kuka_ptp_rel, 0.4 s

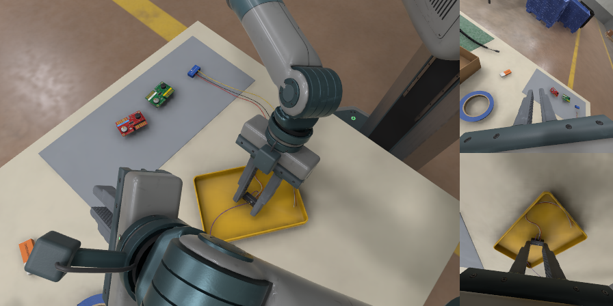R joints 78 -14 -91 88 -124 79 -118, 517 309 28, 32 28 -91, -66 75 0, 31. L joints 66 55 -39 89 94 -77 19, 728 350 231, 46 -56 -69, -25 -83 50, 16. Torso joints 679. Camera 603 511 657, -9 -44 -89, -99 14 3

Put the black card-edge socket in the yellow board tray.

R: PTP_REL {A1 -0.79, A2 0.03, A3 0.24, A4 -0.09, A5 -0.73, A6 0.27, A7 -0.33}
R: GRIP(0.3)
L: PTP_REL {A1 0.07, A2 -0.01, A3 0.01, A4 -0.01, A5 0.01, A6 -0.06, A7 0.03}
